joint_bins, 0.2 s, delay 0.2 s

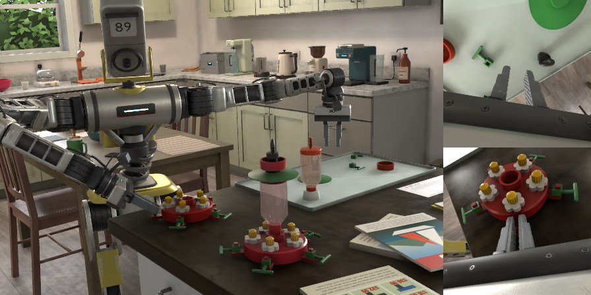R joints 107 46 -129 114 -26 13 -72, 425 -42 32, 17 81 -56, 98 -20 0, 7. L joints 94 107 -81 93 -90 102 -50, 252 598 92, 0 -1 -100, -60 -80 0, 25. Torso joints 407. Base. Camera 1742 -346 486, -91 34 -22, 36 93 -5

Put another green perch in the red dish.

129 128 128 128 128 128 129 1 128 126 125 93 122 123 72 57 126 128 128 128
